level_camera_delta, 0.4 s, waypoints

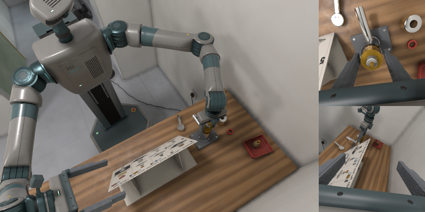R -201 633 116, 78 47 42, 58 -28 -76, 128. L 175 935 416, 0 100 0, 94 0 34, 59. Base. Camera 1078, -7 86 51, 100 8 0

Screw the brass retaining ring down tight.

R500500500500500500500 L500500500500407499500 B500500500
